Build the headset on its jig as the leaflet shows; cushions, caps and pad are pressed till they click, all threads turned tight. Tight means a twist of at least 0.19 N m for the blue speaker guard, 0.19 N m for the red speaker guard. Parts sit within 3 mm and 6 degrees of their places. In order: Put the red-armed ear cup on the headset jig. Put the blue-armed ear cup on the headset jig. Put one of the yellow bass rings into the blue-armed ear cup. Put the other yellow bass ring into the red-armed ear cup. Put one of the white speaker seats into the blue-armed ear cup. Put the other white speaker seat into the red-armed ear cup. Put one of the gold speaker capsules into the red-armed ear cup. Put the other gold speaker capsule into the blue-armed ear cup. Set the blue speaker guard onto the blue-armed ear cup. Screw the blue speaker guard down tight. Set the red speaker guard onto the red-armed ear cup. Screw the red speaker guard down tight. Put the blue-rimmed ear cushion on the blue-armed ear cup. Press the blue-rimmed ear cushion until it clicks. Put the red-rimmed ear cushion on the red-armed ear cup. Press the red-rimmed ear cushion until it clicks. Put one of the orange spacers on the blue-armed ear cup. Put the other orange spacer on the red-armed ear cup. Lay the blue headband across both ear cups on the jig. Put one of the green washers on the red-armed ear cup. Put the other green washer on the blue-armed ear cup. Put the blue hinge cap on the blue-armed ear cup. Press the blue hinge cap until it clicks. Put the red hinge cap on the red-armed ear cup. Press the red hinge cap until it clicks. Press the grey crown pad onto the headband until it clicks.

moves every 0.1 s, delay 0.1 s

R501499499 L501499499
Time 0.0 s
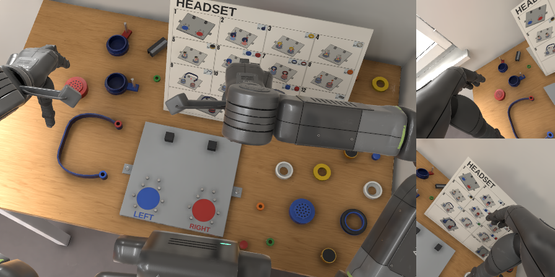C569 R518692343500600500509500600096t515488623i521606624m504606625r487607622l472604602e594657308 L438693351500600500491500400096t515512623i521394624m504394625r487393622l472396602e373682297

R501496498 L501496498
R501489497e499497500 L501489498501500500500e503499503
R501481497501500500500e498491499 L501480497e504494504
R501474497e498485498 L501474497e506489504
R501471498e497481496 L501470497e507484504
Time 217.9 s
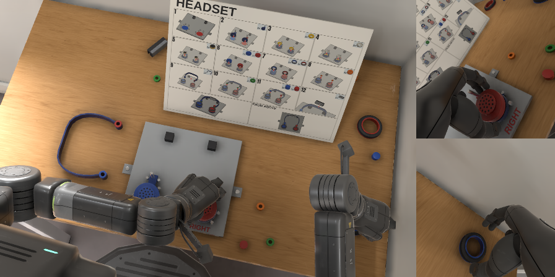C569 R589757305500600500598500478068t514505624i523588626m507589625r490540566l479539560e559728234 L504758312501600502431502428062t515491624i524415625m506415626r490460566l479461560e411728313

L499499501500505500500
L499499501500509500500t500496500i500505500m500505500
L499500501500525500500t499496500i500505500m500506500
L499500500499540501500t499501500i500505500m500501500
L499499500499549500500t500496500i500501500m500502499
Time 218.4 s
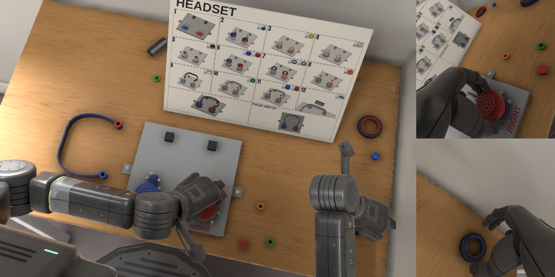C569 R589757305500600500598500478068t514505624i523588626m507589625r490540566l479539560e559728234 L504758312500600501411501455052t516488625i524421626m506421626r490460566l479461560e406723320

L499500500499551500500t500490499i499502499m500504498r500500498l500500498e487461538
L499499501499550499500t500484498i499505499m500507498r500500497l501500497
L499499501499549499500i499506499
L499499501499547499500t500484498i500507500m500508499r500500497l501499497
L500499501499547500500r500500497e522478514
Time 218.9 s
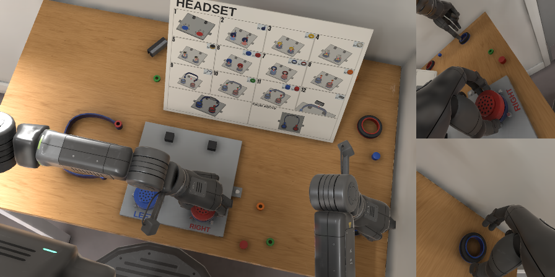C569 R589757305500600500598500478068t514505624i523588626m507589625r490540566l479539560e559728234 L504758312501600500405501531050t516486624i523421625m506421625r490460563l479461557e406704336

L500499501500548500500t499485498l500500498
L500499500499549500500r500500497l500500498
L500499500499551500500
L500499500499551500500i499507499r500499497l500499498
L500498500499537499500
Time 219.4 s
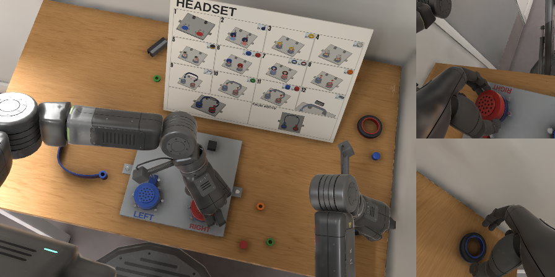C569 R589757305500600500598500478068t514505624i523588626m507589625r490540566l479539560e559728234 L504758312500600499468501595050t517486624i524422626m506421625r490460559l479460553e424699336

L500498499499518500500
L499499500500505500500t498485498r500499498l500499498
hold
hold
L499499499500499500500t499490499i500505500m500505499
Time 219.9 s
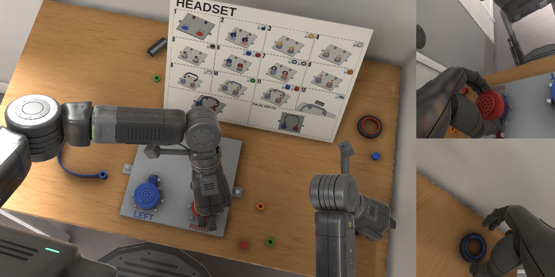C569 R589757305500600500598500478068t514505624i523588626m507589625r490540566l479539560e559728234 L504758312501600499484501599050t516486624i524422625m506421626r490459556l478459551e428698335

L499499499500495500500t500498500i500501500m500501500r500500501l500500501
L499500499500478500500t500501500i500499500m500499500
L499500500500460500500t501501500i500498500m500499500e464505506
L498499500500451500500t501501500i500498500m500498500
L498499500500451499500t501502500i500497500m500498500
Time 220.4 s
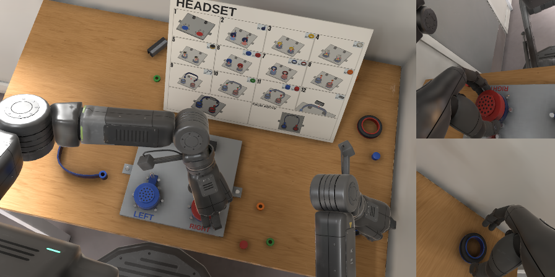C569 R589757305500600500598500478068t514505624i523588626m507589625r490540566l479539560e559728234 L504758312500600500441500581054t516488624i524419626m506419626r491459557l478459552e416700337

L499499499500451499500t500504500i499495500m500495500r500501502l500500501e465517494
L500499499500452499500t499503500r500502503e472524487
L500499499500452500500r500501506l501503504
L500499501500450500500m500500499l500501503
L500499501500449500500
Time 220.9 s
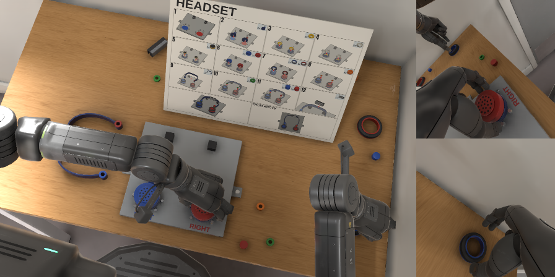C569 R589757305500600500598500478068t514505624i523588626m507589625r490540566l479539560e559728234 L504758312501600500400501510062t515492624i523415626m506414626r491460563l479461555e403711331

L499500501500448500500r500500502l500500502
L499499501501448500500r500500502e517534466
L499499501501448500500l500500502
L500499501501460500500r499500502l500500502
L499500500501479501500l501500502
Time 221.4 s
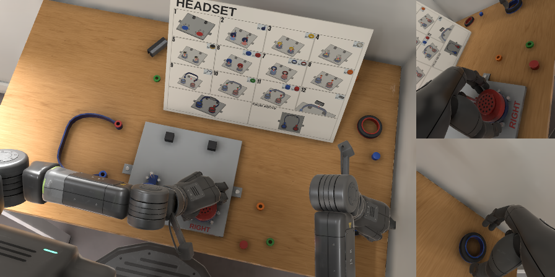C569 R589758305500600500598500478068t514505624i523588626m507589625r490540566l479539560e559728234 L504758312502600501427502431062t515492624i523415626m506415625r490460565l478460558e410727314

L499500501501494501500l501500501
Ll501500501
L499500500
hold
hold
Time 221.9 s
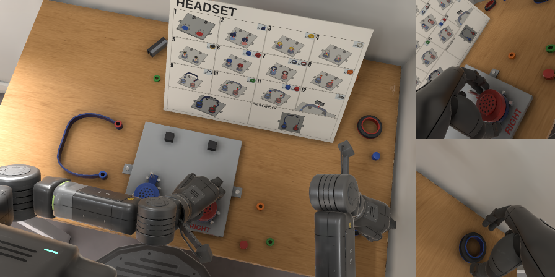C569 R589757305500600500598500478068t514505624i523588626m507589625r490540566l479539560e559728234 L504758312501600502431502428062t515492624i523415626m506415625r490460566l479460559e411728313

L500500500500501500500t500495500i500504500m500505501
L500500500500502500500
L499500501500504500500i500504500m500505500
L499500501500506500500t500496500i500504500m500506500
L499500501499518500500t499501500i500505500m500501500e489488516
L499500500499535500500i500505500
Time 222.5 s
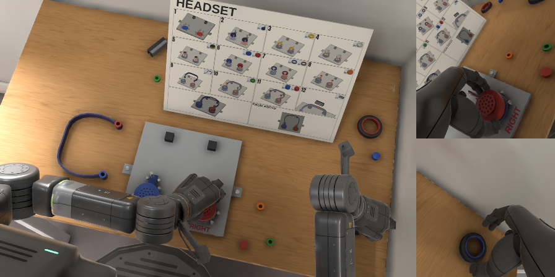C569 R589757305500600500598500478068t514505624i523588626m507589625r490540566l479539560e559728234 L504758312501600502422502437053t516488625i523421626m506420626r490460566l479460559e409726316

L499500501500546500500i500502500
L499499501500550500500t500493500m500504499r500500499
L499499500499550500500t501488499i500505499m500507498r500500497l500500498
L499499500499550499500t501484498i500508499m500508498
L499499500499548499500t500485498r500500497l501500497
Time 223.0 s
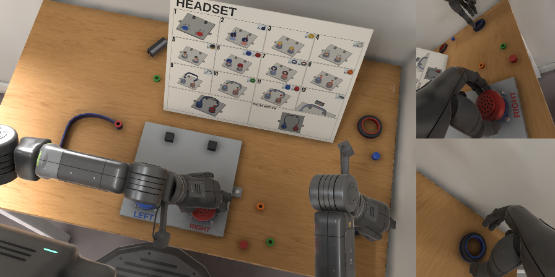C569 R589757305500600500598500478068t514505624i523588626m507589625r490540566l479539560e559728234 L504759312501600501401501516051t516487625i524422625m506422625r490460564l479460558e404708333

L499498501499547499500t500485498i499508499m500508499r500500497
L499498501499547500500r500500497l501499498
L500498500499549500500r500500497l500500498
L500499499499550500500
L499498499499551499500r500499497l500500498
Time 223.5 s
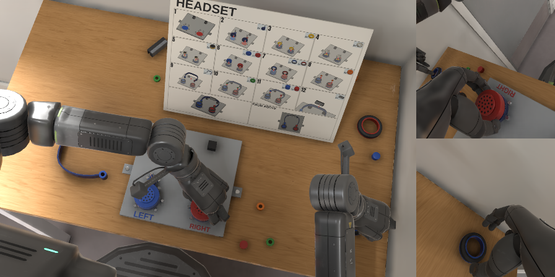C569 R589758305500600500598500478068t514505624i523588626m507589625r490540566l479539560e559728234 L504759312501600499446501584050t516487624i523422625m506422626r490460561l479460555e418699338

L499498499499544499500
L499498499499526500500
Lt499485498i500508499r500499498l500499498
hold
hold
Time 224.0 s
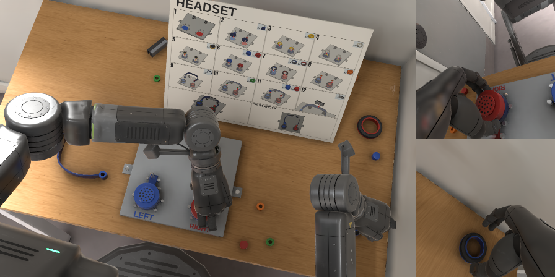C569 R589758305500600500598500478068t514505624i523588626m507589625r490540566l479539560e559728234 L504758312501600497483503599050t516487624i524422625m506422626r490459558l478459552e428698336

Lt499487498i499507499m500507498r500499499
L500500500501495500500t500495500i500503500m500503500
L500500500501478500500t501500500i500499500m500499500r500500501
L499499501500461500500t501501500r500501501l500500501
L498499501500451499500t501501500i500498500m500498500e457503507
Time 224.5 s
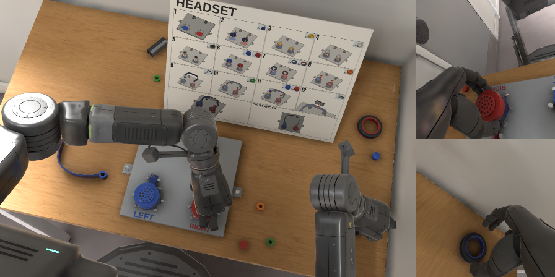C569 R590758305500600500598500478068t514505624i523588626m507589625r490540566l479539560e559728234 L504758312500600499457501590053t515489624i524421626m506420626r490459557l478459552e420699337

L498499500500450499500t500502500i500498500m500498500
L499498499500451499500t500504500i500495500m500495500e465519492
L500499499500450500500t500503500i500495500m500494499r500500502l501502503e470537479
L500499500500450500500t500501500m500496499r500499504l500501503
L500499500500450499500m500499500r500501506l500500503
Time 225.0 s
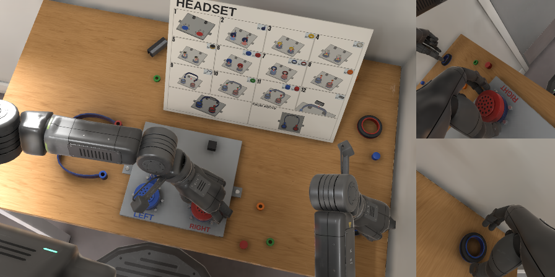C569 R589758305500600500598500478068t514505624i523588626m507589625r490540566l479539560e559728234 L504758312501600500406501533062t515492624i524416626m506415625r490459559l478460554e404710332

L500499501500449499500l500500503
L499500501500448500500r500501504l500500503
L499499500501448501500l500500502e519533464
L499499500501448501500l500500502
L500499500501462500500r500500501l501501502
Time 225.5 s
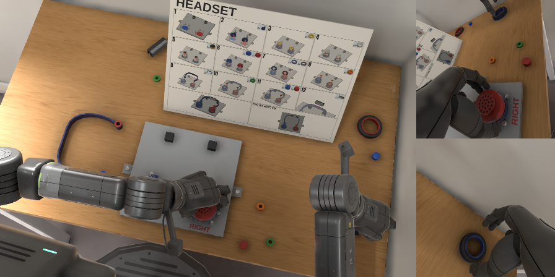C569 R589757305500600500598500478068t514505624i523588626m507589625r490540566l479539560e559728234 L504758312502600501415502447062t515492624i524415626m506414626r490460565l478460558e408727315

L499500500501481500500
hold
hold
hold
hold
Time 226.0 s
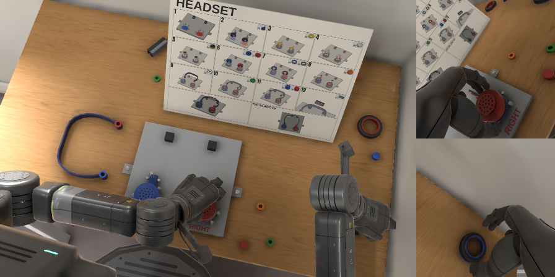C569 R589757305500600500598500478068t514505624i523588626m507589625r490540566l479539560e559728234 L504758312502600503431503428062t515492624i524415626m506414626r490460566l479461560e411729311

L500500500499501501500t500499500i500501500m500501500
L500500500499503500500t500495500i500505500m500505500
L499499501500505500500
L499499501500510500500t500495500i500505500m500505500
L499499501500525500500t500496500i500505500m500506500e486486522
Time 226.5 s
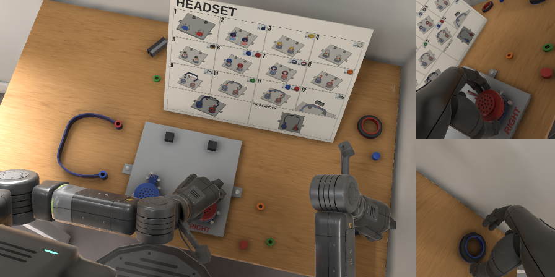C569 R589757305500600500598500478068t514505624i523588626m507589625r490540566l479539560e559728234 L504758312501600502427502431054t515488624i524419626m506419626r490460566l479461560e410728312

L499500501500540500500t500501500i500505500m500502500
L499500501500548500500t499500500i500501500
L499500500499550500500t499493500i499502500m500502499r500499499l500500499
L498499500499550500500t499486498i499504499m500505498r500500497l500500497
L499499501499549499500t500483498i499507499m500507498l501500497
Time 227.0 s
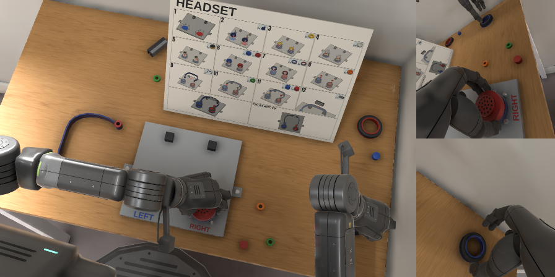C569 R589757305500600500598500478068t514505624i523588626m507589625r490540566l479539560e559728234 L504758312501600501400501497052t516488625i524421626m506421626r490460565l479461559e403713330

L499499501499548499500r500500497
L500498501499547499500i499508499m500508499r500500497l501499497
L500499501499548500500t499485498
L500499501499549500500r500500497
L500498500499551500500r500500497l500500498
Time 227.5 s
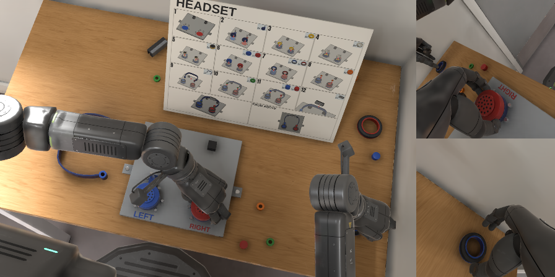C569 R589757305500600500598500478068t514505624i523588626m507589625r490540566l479539560e559728234 L504759312501600499430501572051t516487624i524421625m506421625r491460561l479460555e414701337

L500498500499551500500
L500498499499538500500r499499497l500500498
L500498499499519500500
hold
Lt498485498r500499499l500499499
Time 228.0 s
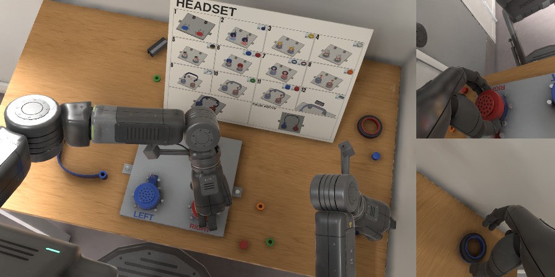C569 R589758305500600500598500478068t514505624i523588626m507589625r490540566l479539560e559728234 L504758312500600497483503599051t516487624i524422625m506421626r490459557l479460552e428699335

hold
Lt499490499i500505500m500505499
L499500499500499500500t500498500i500501500m500501500l500501500
L499500500500492500500t501501500i500499500m500499500r500501500l500501501
L499500500500474500500t501501500i500498500m500498500
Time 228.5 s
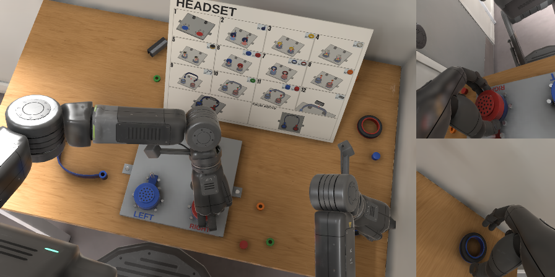C569 R589758305500600500598500478068t514505624i523588626m507589625r490540566l479539560e559728234 L504758312500600497482503598052t516488624i524421626m506421626r490459557l478459552e427699335

L499499500500458499500t500501500i500498500m500498500e460506506
L498499500500451499500t500502500i500497500m500497500
L498499499500451499500t500504500i500496500m500496500e460508501
L499499499500451500500t500503500e466518492
L500499499500452500500m500497500r500500501l501500501
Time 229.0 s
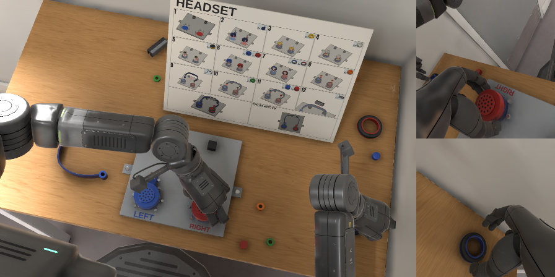C569 R589758305500600500598500478068t514505624i523588626m507589625r490540566l479539560e559728234 L504758312502600499416502554061t516492624i524416626m506416626r490460557l478460552e408704336

L500499500500451500500m500499500r500501503l500500503e480528481
L500499500500450499500t499500500i500499500r500500505l500501503
L499499501500449499500r500500504
L499499501500448500500t499499500r500500502l501500502e509536466
L500500501500447501500m501500500r500500502l501500502
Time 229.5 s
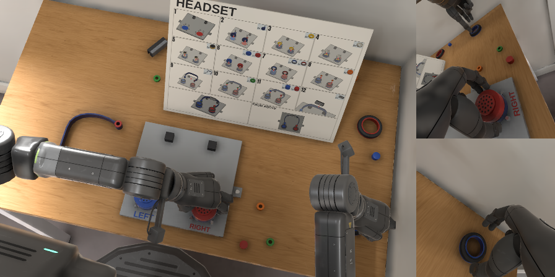C569 R589757305500600500598500478068t514505624i523588626m507589625r490540566l479539560e559728234 L504758312503600500402503479062t515492624i524415626m506415626r490460562l478461555e403720323

L500500501501448501500r500500502e529529464
L499499500501463500500r500500502l500500502
Lr500500502l500500502
L498500501501496501500r500500502
hold
